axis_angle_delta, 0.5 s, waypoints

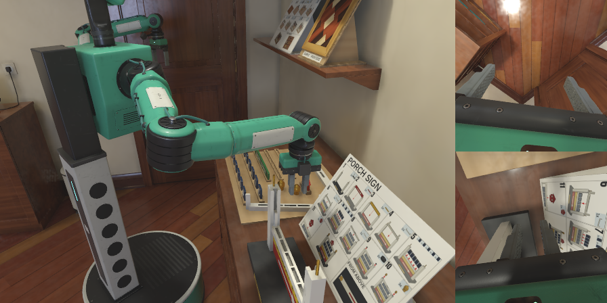R 278 -688 190, 1 2 -100, 82 -58 0, 28. L 477 375 434, 0 0 -100, 0 100 0, 110. Base. Camera -369 -1130 705, 58 68 -44, 74 -67 -5

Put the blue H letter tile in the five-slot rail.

right position: 8.5 17.9 -4.1; rotation: 0.79 -0.61 -0.01 3.5
left position: 0.0 0.0 0.0
